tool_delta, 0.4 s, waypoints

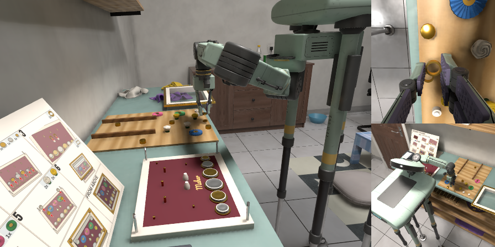R 63 308 980, 0 100 0, -100 0 -9, 20. Base. Camera 383, -2 35 94, 100 5 0

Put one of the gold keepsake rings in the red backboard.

R578521461500500500492 B500500500
